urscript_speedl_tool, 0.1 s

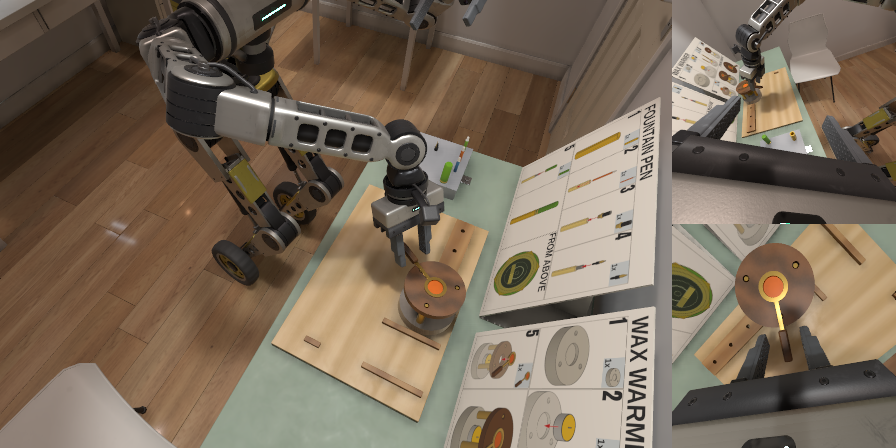R 145 632 386, 19 93 -32, -86 1 -50, 42. L 207 426 776, -47 41 -78, -65 43 62, 110. Camera 747, 1 82 58, 100 -2 0

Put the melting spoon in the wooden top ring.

speedl(in_tool([-0.036, 0.043, -0.156, 0.14, 0.18, -0.23]), a=5) # right
rq_move(158) # right
speedl(in_tool([0.000, 0.000, 0.000, 0.00, 0.00, 0.00]), a=5) # left
rq_move(0) # left
